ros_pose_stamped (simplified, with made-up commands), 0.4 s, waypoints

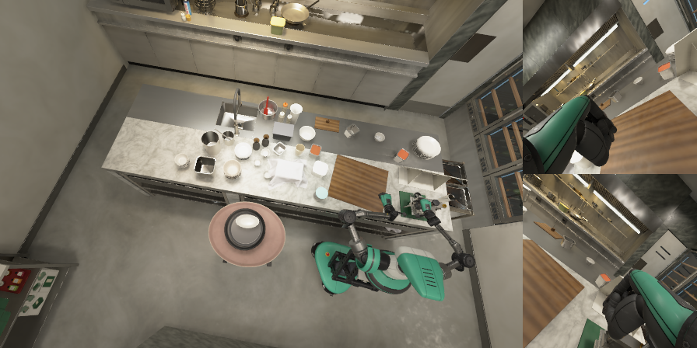R 540 -167 311, 43 6 -90, 89 12 43, 0, tips 24 43 80, 18 46 124, 6 44 74, -10 40 66, -22 39 60. L 505 95 311, 43 6 -90, -89 -12 -43, 0, tips 21 -44 80, 17 -47 124, 6 -44 74, -10 -40 66, -22 -38 59. Base. Camera -213 973 1925, 37 5 -93, 26 -97 5
right_pose: {position: {x: 0.5402, y: -0.1665, z: 0.3112}, orientation: {x: 0.642, y: 0.734, z: 0.166, w: 0.146}}
right_gripper: {position: 0.0000}
right_thumb: {thumb_x: 0.0245, thumb_y: 0.0433, thumb_z: 0.0805}
right_index: {index_x: 0.0176, index_y: 0.0455, index_z: 0.1237}
right_middle: {middle_x: 0.0059, middle_y: 0.0436, middle_z: 0.0741}
right_ring: {ring_x: -0.0096, ring_y: 0.0404, ring_z: 0.0663}
right_little: {little_x: -0.0221, little_y: 0.0385, little_z: 0.0599}
left_pose: {position: {x: 0.5054, y: 0.0946, z: 0.3106}, orientation: {x: -0.733, y: 0.642, z: -0.145, w: 0.169}}
left_gripper: {position: 0.0000}
left_thumb: {thumb_x: 0.0208, thumb_y: -0.0442, thumb_z: 0.0805}
left_index: {index_x: 0.0173, index_y: -0.0469, index_z: 0.1242}
left_middle: {middle_x: 0.0063, middle_y: -0.0438, middle_z: 0.0740}
left_ring: {ring_x: -0.0102, ring_y: -0.0401, ring_z: 0.0663}
left_little: {little_x: -0.0222, little_y: -0.0384, little_z: 0.0593}
base: {forward: 0.0000, left: 0.0000, turn_left: 0.000}

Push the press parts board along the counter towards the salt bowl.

right_pose: {position: {x: 0.5411, y: -0.1693, z: 0.3104}, orientation: {x: 0.642, y: 0.734, z: 0.167, w: 0.144}}
right_thumb: {thumb_x: 0.0237, thumb_y: 0.0440, thumb_z: 0.0802}
right_index: {index_x: 0.0158, index_y: 0.0488, index_z: 0.1242}
right_middle: {middle_x: 0.0059, middle_y: 0.0433, middle_z: 0.0744}
right_ring: {ring_x: -0.0097, ring_y: 0.0400, ring_z: 0.0666}
right_little: {little_x: -0.0220, little_y: 0.0385, little_z: 0.0601}
left_pose: {position: {x: 0.5063, y: 0.0918, z: 0.3104}, orientation: {x: -0.733, y: 0.643, z: -0.144, w: 0.170}}
left_thumb: {thumb_x: 0.0211, thumb_y: -0.0438, thumb_z: 0.0809}
left_index: {index_x: 0.0170, index_y: -0.0487, index_z: 0.1247}
left_middle: {middle_x: 0.0063, middle_y: -0.0438, middle_z: 0.0739}
left_ring: {ring_x: -0.0103, ring_y: -0.0402, ring_z: 0.0662}
left_little: {little_x: -0.0221, little_y: -0.0384, little_z: 0.0600}
base: {forward: -0.0014, left: 0.0215, turn_left: -0.016}
